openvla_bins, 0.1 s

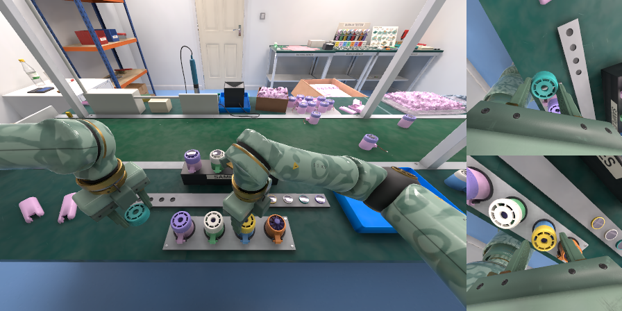R 32 158 394, 0 75 66, 66 -50 56, 60. L -236 138 378, 0 74 67, 57 -55 61, 50. Base. Head 0 42. Camera 456, 0 -74 -67

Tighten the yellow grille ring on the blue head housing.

130 117 119 128 119 120 138 128 128 128 128 128 128 103 128 128 128 128 128
